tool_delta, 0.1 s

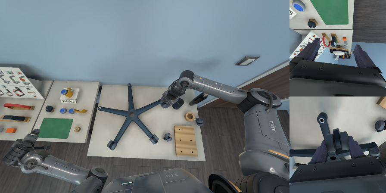R 153 708 221, -19 98 -10, 50 1 -86, 55. L -702 648 -28, -65 71 26, -37 0 -93, 94. Base. Head -8 69. Camera 915, 0 93 36, 100 0 0

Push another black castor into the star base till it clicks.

R514458513502496507490 L500500500 E500499
